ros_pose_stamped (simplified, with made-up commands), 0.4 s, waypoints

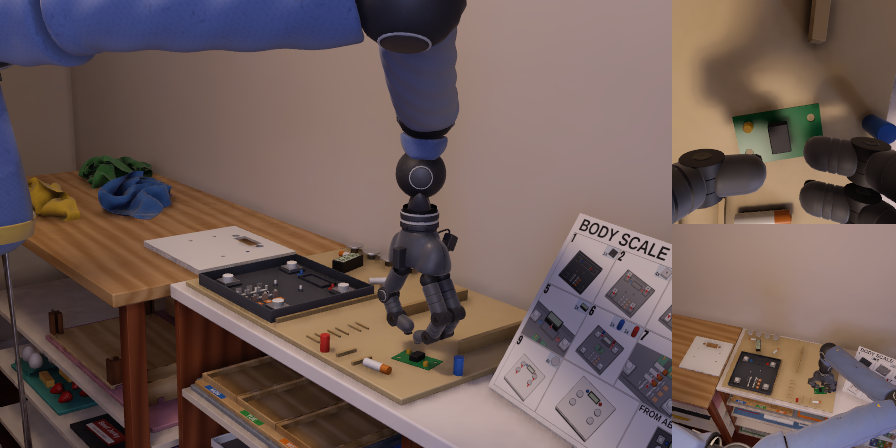R 663 -447 58, 1 -2 -100, 4 -100 2, 21, tips 0 -22 159, 15 21 160, -15 21 160. Base. Camera -240 -1405 588, 59 77 -26, 80 -61 2
pose: {position: {x: 0.6628, y: -0.4469, z: 0.0581}, orientation: {x: 1.000, y: 0.018, z: 0.004, w: 0.009}}
gripper: {position: 0.0209}
thumb: {thumb_x: 0.0000, thumb_y: -0.0224, thumb_z: 0.1587}
index: {index_x: 0.0152, index_y: 0.0210, index_z: 0.1601}
middle: {middle_x: -0.0152, middle_y: 0.0209, middle_z: 0.1603}
base: {forward: 0.0000, left: 0.0000, turn_left: 0.000}

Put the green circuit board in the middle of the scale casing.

pose: {position: {x: 0.6617, y: -0.4448, z: 0.0223}, orientation: {x: 1.000, y: 0.014, z: 0.002, w: 0.009}}
gripper: {position: 0.0208}
thumb: {thumb_x: 0.0000, thumb_y: -0.0226, thumb_z: 0.1588}
index: {index_x: 0.0152, index_y: 0.0211, index_z: 0.1600}
middle: {middle_x: -0.0152, middle_y: 0.0210, middle_z: 0.1602}
